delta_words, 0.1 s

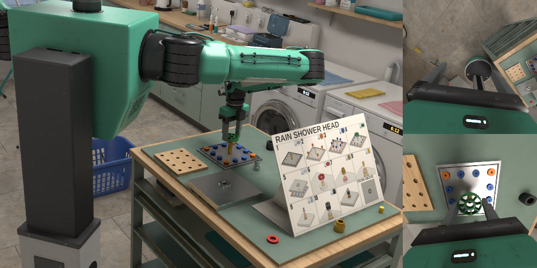R 167 740 1660, 0 100 0, 75 0 66, 57. L -407 432 1858, 0 100 0, 96 0 -27, 110. Base. Camera 837, 3 41 91, 100 -7 0

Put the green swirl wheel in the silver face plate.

R down 4 near 1 tipaway 0 close 5 L up 1 near 1 tipaway 0 B500500500
